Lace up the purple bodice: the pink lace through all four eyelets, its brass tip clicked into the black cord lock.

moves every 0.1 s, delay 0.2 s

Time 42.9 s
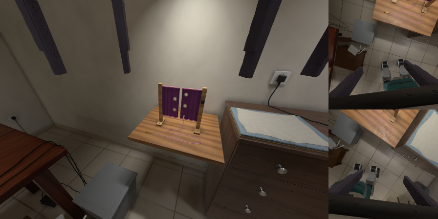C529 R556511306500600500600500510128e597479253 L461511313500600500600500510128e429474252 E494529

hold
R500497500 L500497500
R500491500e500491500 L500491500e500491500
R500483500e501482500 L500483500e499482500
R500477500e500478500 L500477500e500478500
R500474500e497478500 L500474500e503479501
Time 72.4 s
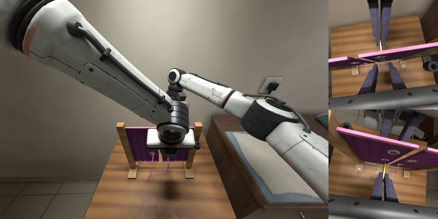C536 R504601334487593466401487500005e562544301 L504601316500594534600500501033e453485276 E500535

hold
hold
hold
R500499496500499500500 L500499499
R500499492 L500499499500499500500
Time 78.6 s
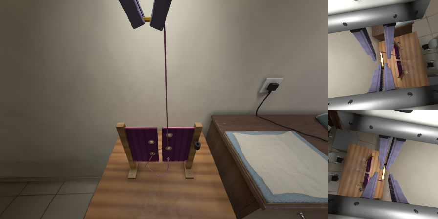C536 R496496318466588532499466594032e572487278 L488497318534588532500534406006e412481266 E500535

hold
hold
hold
hold
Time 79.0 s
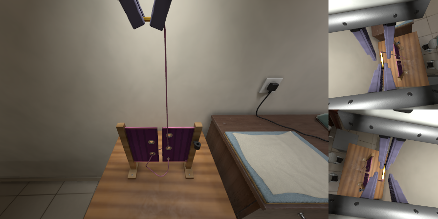C536 R496496318466588532499466594032e572487278 L488497318534588532500534406006e412481266 E500535

R500500500500500500468
hold
hold
hold
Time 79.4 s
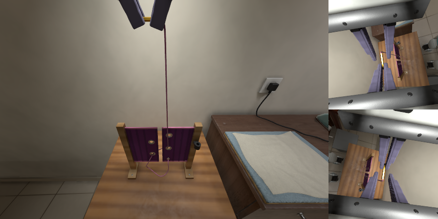C536 R496496318466588532499466594032e572487278 L488497318534588532500534406006e412481266 E500535

hold
L500500500
L500500500500500500526
hold
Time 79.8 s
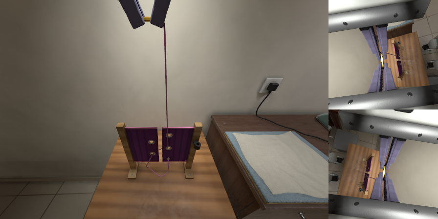C536 R496496318466588532499466594006e572487278 L488497318534588532501534406006e412481266 E500535

hold
hold
hold
hold
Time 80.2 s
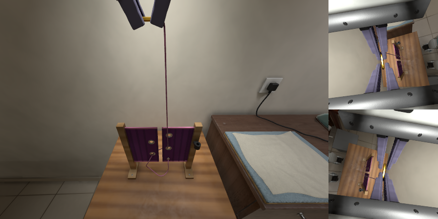C536 R496496318466588532499466594006e572487278 L488497318534588532501534406032e412481266 E500535

R501500500 L499501500
R504501500499501500500 L495502500500501500500
R507506499499503501500 L492506502499503501500
R507517497498508502500 L491517505498509501500
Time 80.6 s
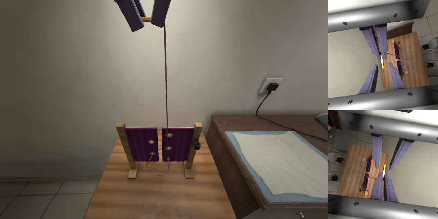C536 R496496318466588532499466594006e572487278 L487497318534588532500534406032e411482266 E500535

R507530495496514503500 L493531508497515501500e486518512
R502543493494520504500 L495543512496521502500
R498550491494524505500e518511503 L498551514496525502500
R497553490493526506500e515509502 L500555514496527502500
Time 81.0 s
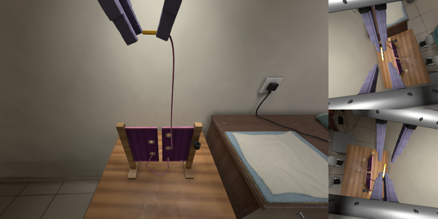C536 R499506316468588534516470594006e581492280 L484507320537590523484531406032e406489272 E500535

R497554489492526506500e510509503 L500555514495527502500
R497554489493526506500 L500554514495527503500
R497554489493526506500 L499554514496527503500
R496554489493526506500 L499554513496527502500e517526522
